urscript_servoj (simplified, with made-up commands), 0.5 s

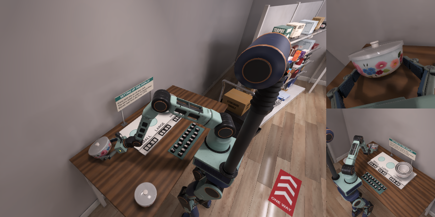R joints -31 62 0 98 0 -41 1, 659 369 43, 75 44 -49, 50 -86 0, 133. Torso joints 406. Base. Camera -58 672 944, 46 -63 -62, -81 -59 1
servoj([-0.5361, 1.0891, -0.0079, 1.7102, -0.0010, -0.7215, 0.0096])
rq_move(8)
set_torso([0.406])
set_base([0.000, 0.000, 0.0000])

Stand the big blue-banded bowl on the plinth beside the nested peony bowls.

servoj([-0.5322, 1.0503, -0.0042, 1.7016, -0.0056, -0.4815, 0.0111])
rq_move(0)
set_base([0.000, 0.000, -0.0001])
